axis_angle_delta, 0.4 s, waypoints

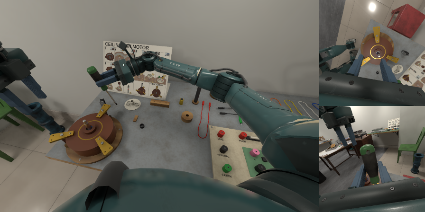R 546 68 247, -7 98 -19, 100 7 1, 32. L 439 226 282, 0 0 -100, 95 -32 0, 46. Base. Head -18 46. Camera 106 -26 507, 66 -22 -72, -32 -95 0

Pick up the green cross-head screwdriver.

right position: 1.5 4.5 1.2; rotation: 0.94 0.07 0.34 11.0; gripper: 0.0
left position: 6.6 -6.2 4.6; rotation: 0.00 -0.01 1.00 15.3
base: 0.0 0.0 0.0
